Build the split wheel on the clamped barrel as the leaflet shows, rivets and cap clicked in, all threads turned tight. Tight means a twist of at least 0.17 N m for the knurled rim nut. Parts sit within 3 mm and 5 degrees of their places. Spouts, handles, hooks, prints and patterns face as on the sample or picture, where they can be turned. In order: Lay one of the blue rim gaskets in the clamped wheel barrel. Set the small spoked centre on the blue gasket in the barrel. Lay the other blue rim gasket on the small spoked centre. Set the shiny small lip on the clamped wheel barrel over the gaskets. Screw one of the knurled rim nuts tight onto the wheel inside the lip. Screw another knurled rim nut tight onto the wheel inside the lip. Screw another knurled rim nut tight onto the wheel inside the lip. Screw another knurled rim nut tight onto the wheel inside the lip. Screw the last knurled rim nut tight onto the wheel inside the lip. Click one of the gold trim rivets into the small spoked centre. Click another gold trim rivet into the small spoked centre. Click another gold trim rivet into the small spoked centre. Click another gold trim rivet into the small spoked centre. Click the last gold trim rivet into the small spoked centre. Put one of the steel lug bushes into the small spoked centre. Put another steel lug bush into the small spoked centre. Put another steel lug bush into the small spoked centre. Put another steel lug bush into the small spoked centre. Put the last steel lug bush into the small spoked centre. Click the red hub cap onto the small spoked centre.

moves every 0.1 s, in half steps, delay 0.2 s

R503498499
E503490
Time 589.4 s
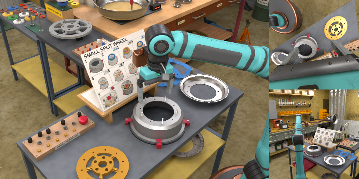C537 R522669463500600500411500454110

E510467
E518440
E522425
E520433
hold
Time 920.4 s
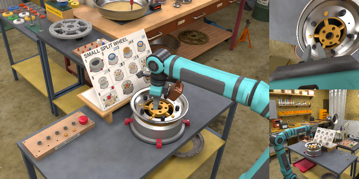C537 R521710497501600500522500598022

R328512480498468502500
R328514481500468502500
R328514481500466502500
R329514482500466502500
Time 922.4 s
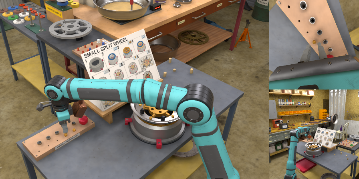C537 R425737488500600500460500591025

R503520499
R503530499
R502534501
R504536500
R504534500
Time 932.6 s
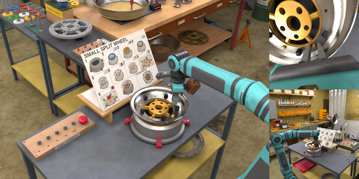C537 R552726525500600500497500600021

R498472496
R490448492
R471424481500496500500
R447414468500492500500
R416420453500480500500
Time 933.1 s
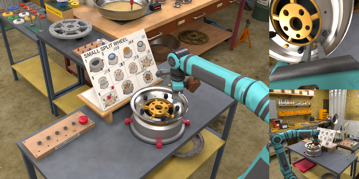C537 R550720524500600500497500600021

R389434438500472500500
R369456426500462500500
R360474422500458502500
R356488417498456502500
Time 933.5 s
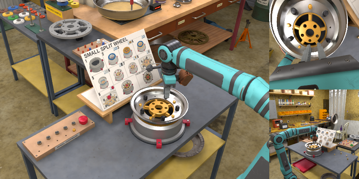C537 R535708516501600501484500599021

R354496419498454502500
R350500422498454501500
R348502426499454502503
R347502431499456502500
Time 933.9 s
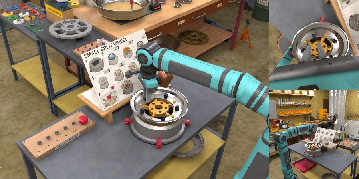C537 R511707503501600500460500592021

R345506438499456502500
R342508445499456502500
R339512456499454502500
R338516468499454502500
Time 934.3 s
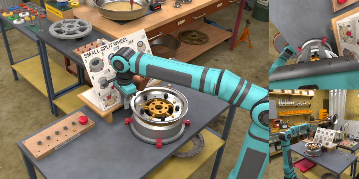C537 R486708493501600500439500579024

R337522482499454501500
R339528502499454501500
R343536518500456503500
R356552530500458503500
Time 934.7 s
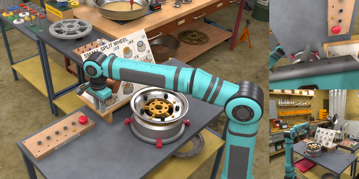C537 R460711489501600500421501561024

R375570533499460503500
R405594528499464503500
R432610522501470502500
R462604513501480502500
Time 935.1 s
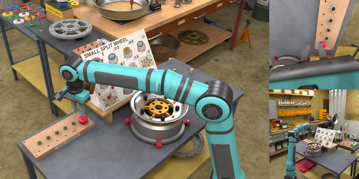C537 R440719493500600500410500543024

R483584507501488502500
R497550503
hold
R502504499
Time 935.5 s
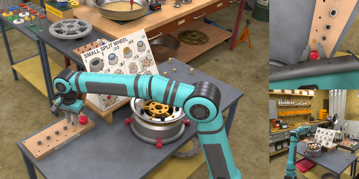C537 R433736495500600500405500532024

R502498499500500500500
hold
hold
R504504499
R504514499
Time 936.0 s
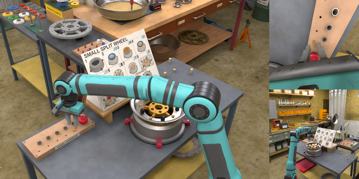C537 R433737495500600500405500532024

R504526499
R502534499
R503536501
R503536501
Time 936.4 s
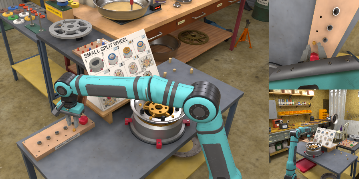C537 R433739495500600500405500532024

R504528499
R502516499
hold
hold
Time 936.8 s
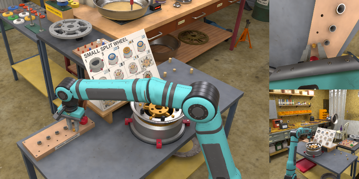C537 R433746496500600500405500532024

R504496499500500500484
hold
hold
hold
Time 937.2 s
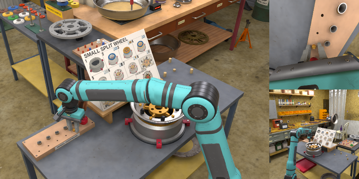C537 R433747496500600500405500532013

R502498499
R502498499500500500495
R502498499500500500504
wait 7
R503496501
hold
hold
R504496499
hold
hold
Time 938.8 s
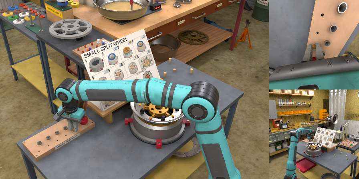C537 R433747496500600500405500532013

R502480499
R502460499
R502436499
R504416499
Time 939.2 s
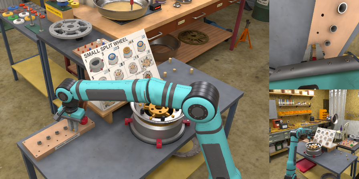C537 R433745496500600500405500532013

R509390497
R515366495
R532354489
R549358483500498500500
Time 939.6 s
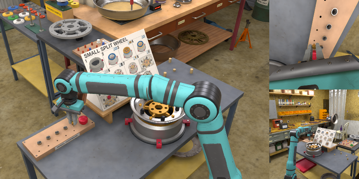C537 R434729495500600500405500532013

R574380475
R593404469
R614438464
R632464465
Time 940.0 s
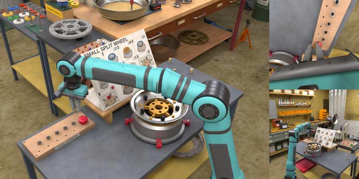C537 R444709492500600500405500531013

R646482477500498500500
R657490496
R659492521
R658492546
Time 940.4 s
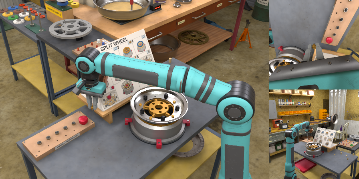C537 R465704488499600500405499531013

R650492567
R645494584501498497500
R637494599
R631494607
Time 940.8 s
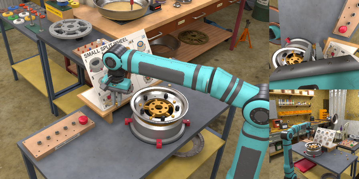C537 R490704497499600499405499531013

R625494616502498499500
R620494622
R614506624
R608520620502498499500
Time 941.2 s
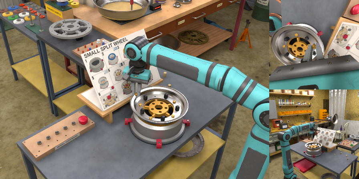C537 R510703515499600500404500529013

R595548605
R576568586
R551578558
R529574533
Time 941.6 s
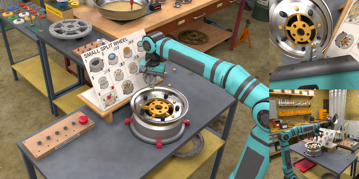C537 R526709532499600499404499529013

R512550513
R505526503
hold
hold
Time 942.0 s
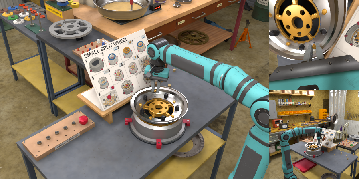C537 R529719537500600500404500528013

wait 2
R500500500
R500502500
R499506498
R501510498
R501512498
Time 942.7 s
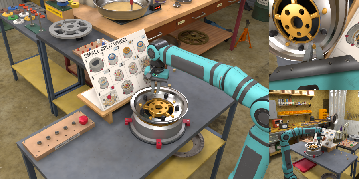C537 R529720537500600500404500528013

R502514499
R502514499
R502514499
R501512498
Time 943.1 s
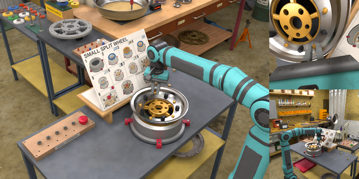C537 R529722537500600500404500528013

R502512499
R501512498
R502512499500500500490
R500512500
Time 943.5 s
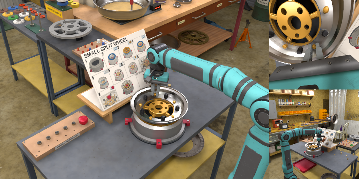C537 R529724537500600500404500528013

R502510499
R502512499
R502518499
R502522499
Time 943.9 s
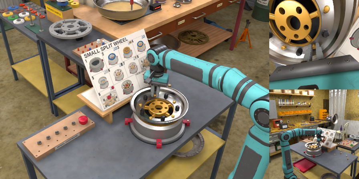C537 R529726537500600500404499528013

R502528499
R502532499
R502498499500500500500
hold
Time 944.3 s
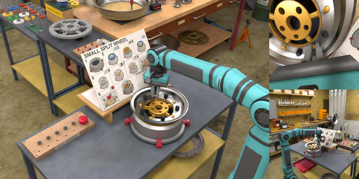C537 R529726536499600501404499528013

hold
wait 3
R502496499499500498500
R502494499
hold
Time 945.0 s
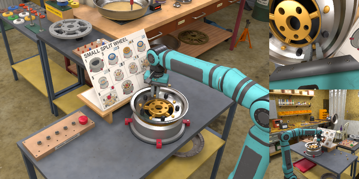C537 R529726536499600500404499528013

R502494499500500500500
hold
hold
R502498499
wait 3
R502498499500500500510
R502498499500500500509
